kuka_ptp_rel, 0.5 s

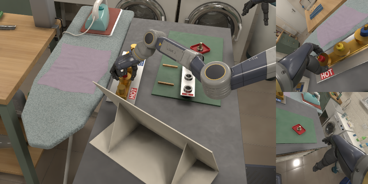R joints 47 68 -71 118 45 -97 55, 467 -158 201, 0 0 -100, 100 0 0, 96, tips 15 -12 123, 21 106 124, 4 106 125, -13 107 122, -28 104 102. L joints 50 71 -80 53 41 -60 50, 647 473 66, 0 1 -100, -77 -64 0, 46, tips 17 -16 125, 23 -78 126, 5 -76 125, -10 -41 57, -21 -40 52. Torso joints 658. Base. Camera -121 1122 893, 54 -51 -67, -67 -74 3

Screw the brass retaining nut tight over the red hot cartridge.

R: PTP_REL {A1 -0.02, A2 0.01, A3 0.00, A4 0.05, A5 0.00, A6 -0.04, A7 0.05}
L: PTP_REL {A1 -0.02, A2 -0.07, A3 0.23, A4 -0.23, A5 0.33, A6 -0.20, A7 -0.01}
L: GRIP(51.2)
L: SET_thumb({thumb_x 2.7, thumb_y 20.0, thumb_z 3.1})
L: SET_index({index_x 0.4, index_y -12.2, index_z 1.1})
L: SET_middle({middle_x -1.3, middle_y -12.1, middle_z 2.6})
L: SET_ring({ring_x 0.5, ring_y -0.8, ring_z -0.9})
L: SET_little({little_x -0.9, little_y -0.2, little_z -0.3})
